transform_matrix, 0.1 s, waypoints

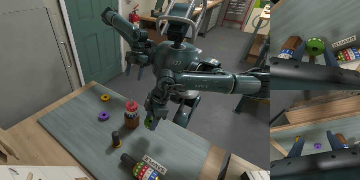R 313 -82 1013, 26 3 -97, -11 99 0, 66. L 470 158 964, 15 -11 -98, 61 79 0, 51. Base. Camera 820 386 1456, -59 -53 -62, -67 74 0
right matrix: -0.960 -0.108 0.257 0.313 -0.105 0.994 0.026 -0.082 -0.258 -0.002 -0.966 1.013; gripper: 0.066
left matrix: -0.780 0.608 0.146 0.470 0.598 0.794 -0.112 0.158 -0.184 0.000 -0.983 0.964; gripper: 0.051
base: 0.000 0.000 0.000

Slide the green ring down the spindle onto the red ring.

right matrix: -0.961 -0.108 0.255 0.313 -0.106 0.994 0.018 -0.083 -0.256 -0.010 -0.967 1.014
left matrix: -0.775 0.615 0.143 0.470 0.605 0.788 -0.109 0.145 -0.180 0.002 -0.984 1.013; gripper: 0.045
